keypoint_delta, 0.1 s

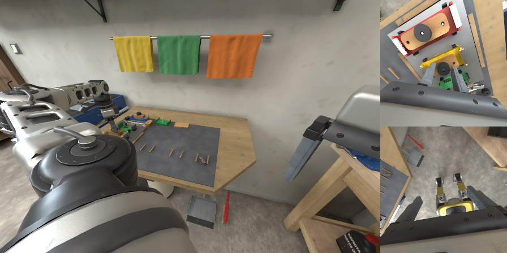R 181 151 68, 0 100 0, 56 0 -83, 110. L -394 359 550, 0 100 0, -59 -1 81, 38. Base. Head 56 32. Camera 433, 0 54 84, 100 0 0

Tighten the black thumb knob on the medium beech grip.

R500500500 L500500500509500488491500512 B500500500
